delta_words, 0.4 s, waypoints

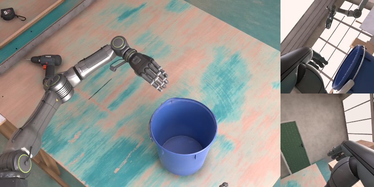R 111 1206 516, 13 59 80, 97 -26 3, 114, tips 18 -13 147, 25 124 148, 5 125 149, -15 125 145, -33 123 122. L -9 1533 1146, 68 61 -40, -22 69 69, 101, tips 17 4 148, 25 -115 150, 5 -115 150, -15 -115 145, -33 -113 127. Camera 1847, -4 81 58, 100 5 0

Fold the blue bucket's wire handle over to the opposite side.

R right 0 L left 18 up 25 away 17 tipnear 1 ccw 2t500500500i500500500m500500500r500500500l500498499
